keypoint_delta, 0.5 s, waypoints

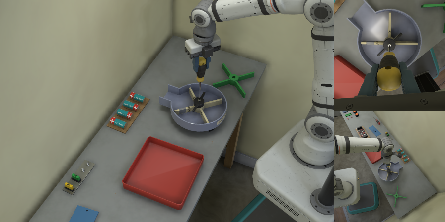R 118 1004 1090, 0 100 1, 91 -1 42, 31. Base. Camera 1268, 0 75 66, 100 0 0

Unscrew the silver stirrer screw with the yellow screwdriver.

R498501496548500502451500499 B500500500
